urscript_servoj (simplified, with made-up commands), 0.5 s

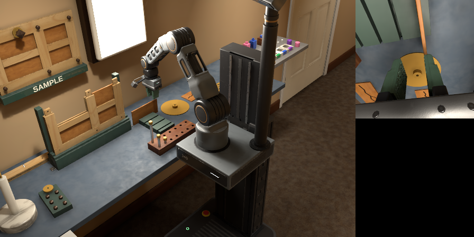R joints 99 35 97 0 49 -100, -18 -477 959, 0 0 -100, 1 -100 0, 30. Torso joints 542. Base. Camera 1062 884 1964, -56 -61 -56, -71 70 -5
servoj([1.7343, 0.6065, 1.6886, 0.0035, 0.8469, -1.7440])
rq_move(174)
set_torso([0.542])
set_base([0.000, 0.000, 0.0000])

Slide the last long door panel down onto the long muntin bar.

servoj([1.6291, 0.6922, 1.6439, 0.0020, 0.8062, -1.6387])
